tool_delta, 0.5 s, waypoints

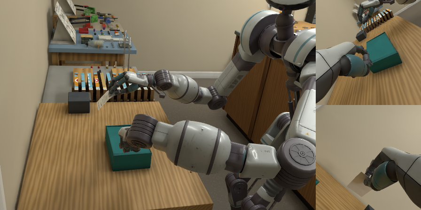R -152 613 1397, -79 60 -12, -53 -77 -34, 0, tips 22 50 153, 29 68 154, 6 66 154. L -45 682 978, -8 98 16, 42 18 -89, 0, tips 44 -96 117, 40 -136 149, 7 -49 81. Base. Camera 1610, 4 43 90, 100 -9 0

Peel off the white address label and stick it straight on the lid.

R616500461495500500500t501504499i500498499m500498499 L500500500t500500500i500500500m500501500 B500500500
